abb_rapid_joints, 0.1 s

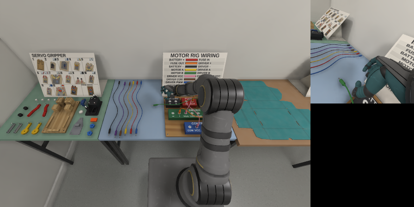R joints 1 31 -3 107 -94 -37 90, 542 108 103, -3 41 -91, 91 38 14, 19, tips 14 18 91, 14 62 91, 5 37 63. Torso joints 557. Base. Head 0 52. Camera 15 159 703, 62 0 -79, 0 -100 0
MoveAbsJ [0.6,31.3,-2.7,106.9,-94.5,-36.9,89.8], vmax, fine, tool0;
g_MoveTo 19.0;
Set_thumb [13.6,17.5,90.6];
Set_index [13.7,61.5,91.1];
Set_middle [5.0,36.7,62.8];
Set_torso [557.2];
Set_base [0.0,0.0,0.0];
Set_head [0.0,52.0];

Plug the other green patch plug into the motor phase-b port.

MoveAbsJ [-1.2,42.3,1.2,102.0,-86.9,-30.0,96.1], vmax, fine, tool0;
g_MoveTo 19.5;
Set_thumb [13.7,17.4,90.7];
Set_middle [5.0,36.9,63.5];
Set_base [0.0,-0.1,0.0];
